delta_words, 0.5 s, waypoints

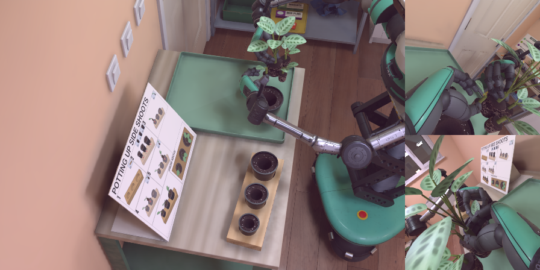R 209 1375 1281, 58 37 -72, -78 1 -63, 8, tips 16 35 125, 23 58 125, 5 58 125, -10 43 55, -22 42 51. L 163 1397 1222, 56 36 75, 81 -5 -59, 21, tips 15 -29 124, 24 -65 125, 7 -65 125, -10 -40 66, -22 -39 60. Base. Camera 1561, -3 82 57, 100 3 0

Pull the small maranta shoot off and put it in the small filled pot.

R right 0 close 8t503519493i498490497m500491496r500500500l501499501 L right 16 away 22 tipaway 1t500499500i500501500m500500500r500499501l500500500 B500500500
